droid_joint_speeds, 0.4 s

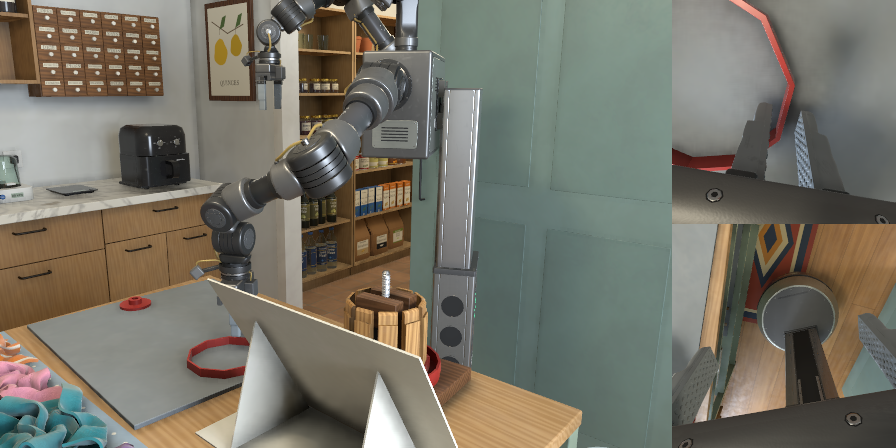R joints 148 -5 -132 100 -31 50 -160, 448 -10 521, 0 0 -100, 0 -100 0, 110. L joints 6 69 -31 92 -67 -22 100, 313 554 50, 0 0 -100, 9 -100 0, 20. Torso joints 908. Base. Camera -219 1647 563, 26 -94 -22, -96 -27 0

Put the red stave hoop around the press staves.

[0.00, 0.00, 0.00, 0.00, 0.00, 0.00, 0.00, 0.00, 0.00, -0.07, -0.03, -0.11, 0.07, -0.03, -0.10, 0.82, 0.000, 0.000, 0.000, 0.000]
